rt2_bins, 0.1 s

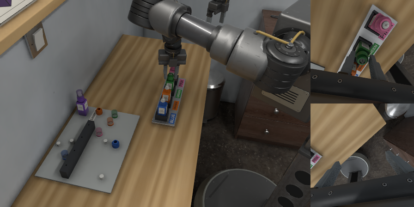R 541 -265 204, 0 0 -100, 0 -100 0, 110. L 506 102 106, 0 0 -100, -69 -72 0, 34. Base. Camera -69 847 815, 48 -55 -68, -73 -68 3

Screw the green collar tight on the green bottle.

0 128 128 128 128 128 128 0 128 128 128 128 128 171 176 128 128 128
